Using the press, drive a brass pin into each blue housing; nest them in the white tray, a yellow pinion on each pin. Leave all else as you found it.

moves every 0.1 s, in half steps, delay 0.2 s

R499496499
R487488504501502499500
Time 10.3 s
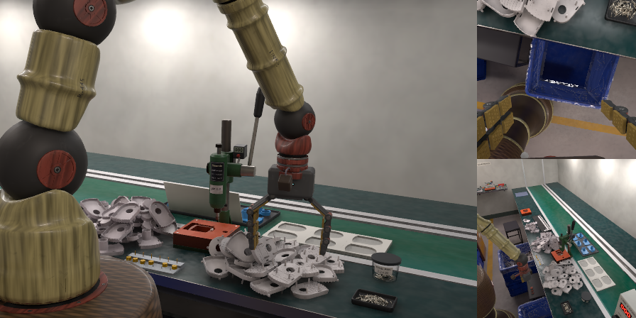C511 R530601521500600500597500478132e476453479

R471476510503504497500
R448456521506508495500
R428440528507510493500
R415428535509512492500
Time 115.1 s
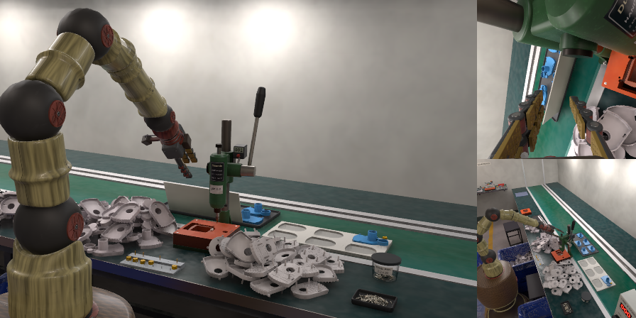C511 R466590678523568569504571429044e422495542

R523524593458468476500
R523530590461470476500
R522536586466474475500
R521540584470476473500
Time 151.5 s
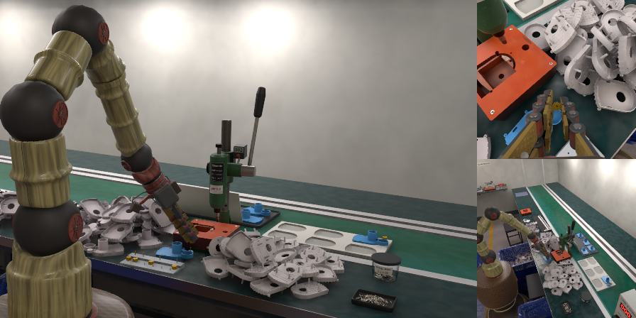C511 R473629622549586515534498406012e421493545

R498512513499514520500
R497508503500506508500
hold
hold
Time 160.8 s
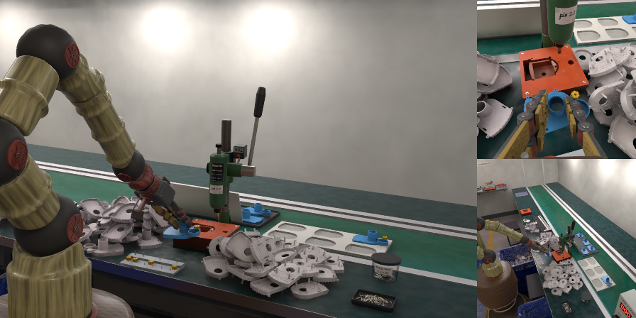C511 R468615622551564558579493439027e410507503

R600436511505532479500
R605452520495526491500
R609470530486518502500
R608480534481512506500
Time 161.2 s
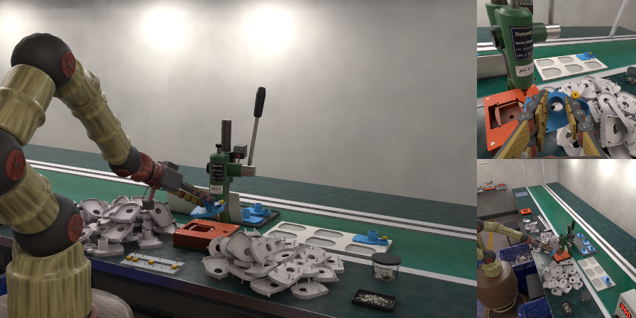C511 R487600623574548547560484422027e413506511

R606484535480510511500
R603484535480508513500
R605484537480508513500
R609484538480508513500
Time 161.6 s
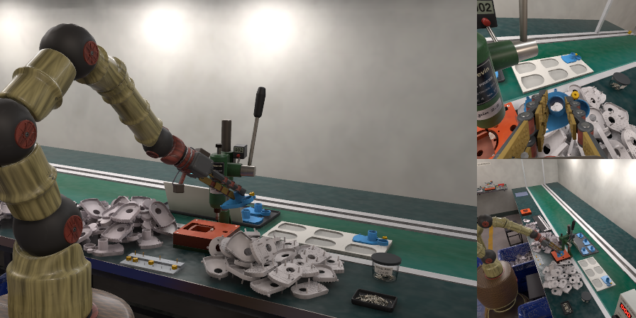C511 R510596631574559532554476419027e422500528

R610486540481506515500
R609490541484504515500
R606498541488502514500
R603506546492500512500
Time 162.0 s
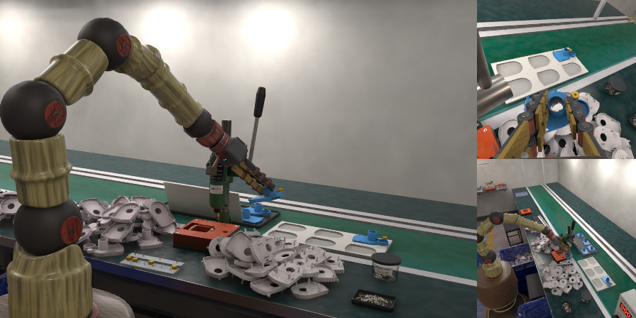C511 R530594638569570521554472420027e436499546

R599516551498496513500
R594526555501492513500
R588538557508490512500
R583546560514488509500
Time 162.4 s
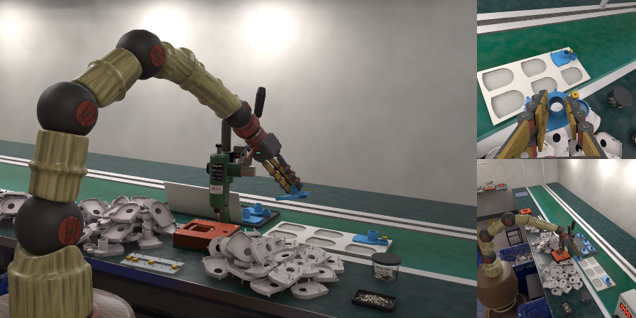C511 R551597649561578518557473422027e452507559

R577556562518486508500
R571560562520484506500
R568562562522484507500
R565564562522484507500
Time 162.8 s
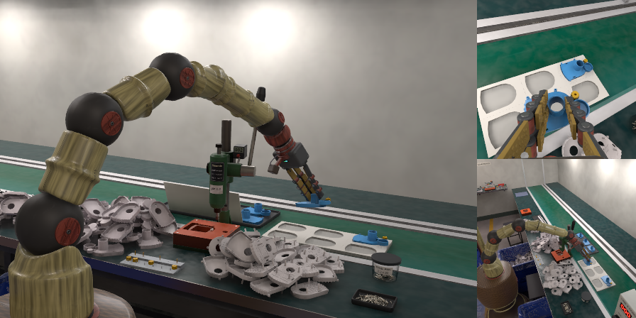C511 R568608661552580529565484425027e467520567

R556566552518486505500
R541570538514488503500
R520560522
R505542509
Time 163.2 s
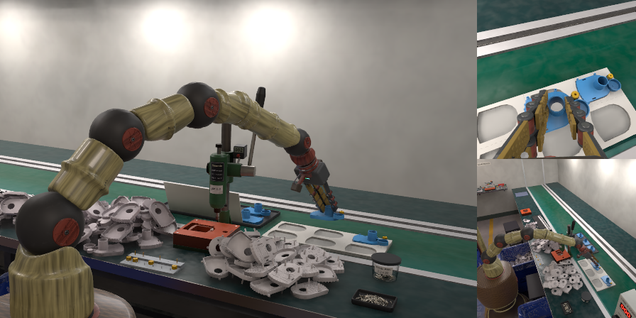C511 R581622673545578543572497431027e479537573

R496520501
R494506500501500499500
hold
hold
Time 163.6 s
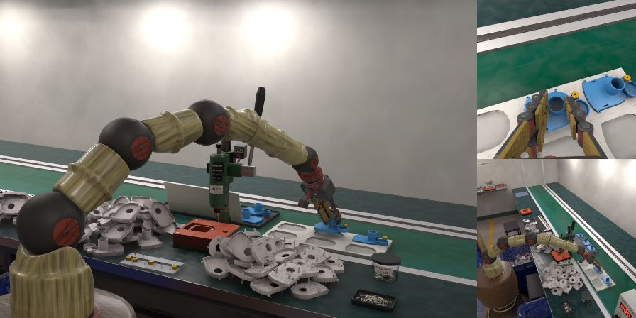C511 R583630675544577546574499432027e481542574

R497496497
hold
R497498500499500501500
R500506503497498506500
R501514504495498507500
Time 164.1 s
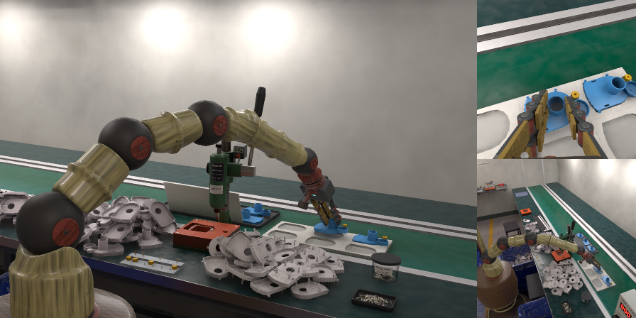C511 R583630675544577547574499433027e481542574

R503514506496498504500
R503508506497500503500
R503500506
R503502503500500500500
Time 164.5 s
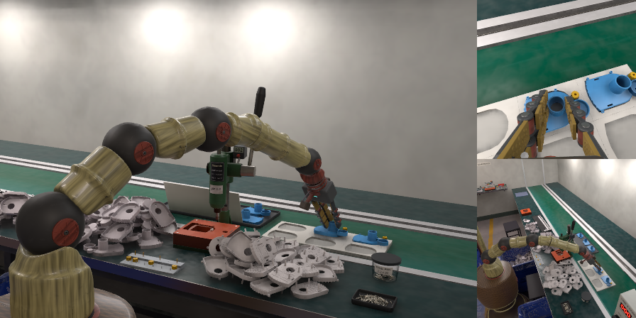C511 R584633677541580545575499433027e484547576

R500502500504500496500
R494504497506500495500
R493502495506500495500
R493500495504500496500
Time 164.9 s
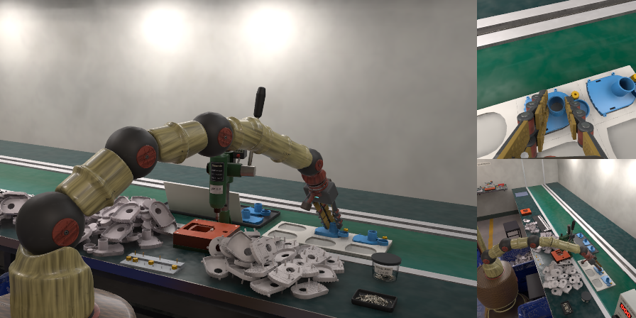C511 R585635677541579546574500433027e483548576

hold
hold
hold
hold
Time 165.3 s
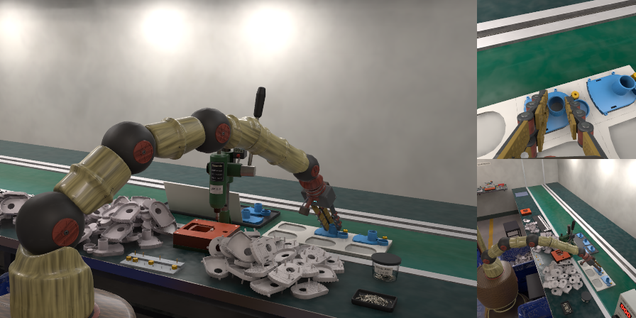C511 R584635677543576548574500433027e483547575

hold
R497498497500500500510
hold
hold
hold
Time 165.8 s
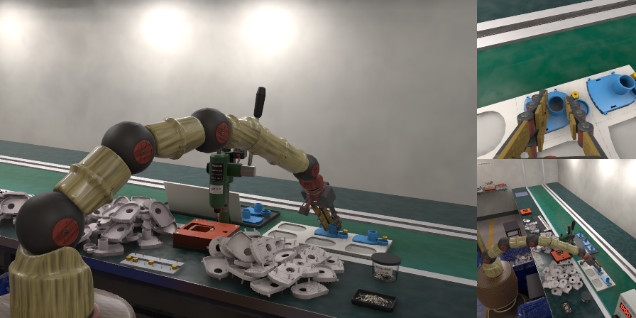C511 R584635677543577548574500433029e483546575

hold
hold
hold
hold
